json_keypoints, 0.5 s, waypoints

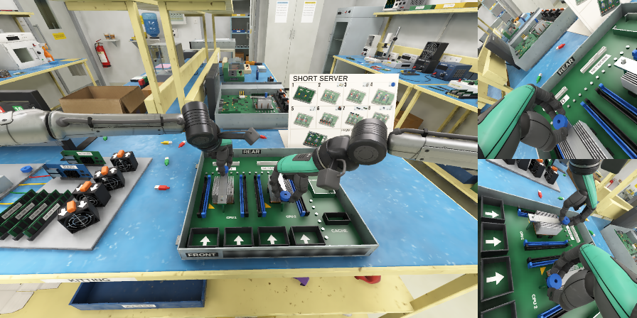R 461 -116 80, -1 1 -100, 66 75 0, 18, tips 13 29 125, 23 63 125, 7 62 125, -9 41 58, -21 40 52. L 560 45 81, -1 1 -100, -98 19 1, 17, tips 15 -30 124, 25 -62 125, 6 -63 124, -10 -41 57, -21 -41 51. Base. Camera 159 0 430, 79 0 -62, 0 -100 0
{"right": {"points": [462.1, -117.7, 200.2, 448.2, -130.9, 80.2, 473.4, -102.0, 80.3], "thumb": [13.4, 29.0, 124.5], "index": [23.4, 62.5, 125.0], "middle": [6.7, 62.0, 125.4], "ring": [-9.5, 40.7, 57.6], "little": [-21.2, 40.4, 52.0]}, "left": {"points": [561.1, 43.9, 201.2, 542.0, 48.4, 81.3, 578.8, 41.4, 81.1], "thumb": [15.0, -30.2, 124.1], "index": [24.8, -62.2, 125.0], "middle": [6.0, -63.1, 124.5], "ring": [-9.8, -41.3, 57.1], "little": [-21.5, -40.7, 51.3]}, "base": [0.0, 0.0, 0.000]}

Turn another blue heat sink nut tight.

{"right": {"points": [462.2, -118.8, 200.9, 450.3, -117.1, 81.0, 473.8, -117.0, 80.9], "thumb": [17.1, 50.7, 117.6], "index": [21.9, 55.1, 122.9], "middle": [5.7, 53.2, 121.6], "ring": [-10.5, 41.6, 56.9], "little": [-21.5, 42.1, 50.5]}, "left": {"points": [561.8, 41.8, 203.4, 556.4, 52.4, 83.5, 568.0, 33.0, 83.4], "thumb": [16.2, -50.6, 117.3], "index": [22.7, -52.1, 121.4], "middle": [6.1, -55.3, 121.6], "ring": [-10.7, -42.8, 55.7], "little": [-21.6, -42.1, 51.1]}}
